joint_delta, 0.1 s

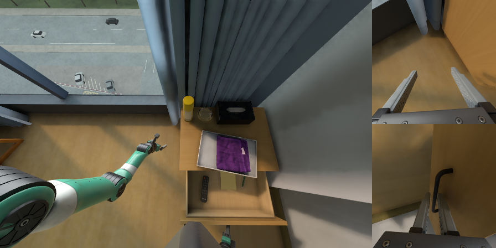R joints 57 -13 74 40 -48 -31, 223 -324 64, 57 1 -82, 62 65 43, 17. L joints 29 -6 60 6 -31 168, 242 319 18, 37 14 -92, 35 -93 0, 80. Torso joints 29. Base. Camera 239 41 925, 25 26 -93, 72 -69 0

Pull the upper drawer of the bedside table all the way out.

R490499498504508509507 L500501500500499500500 B500500500
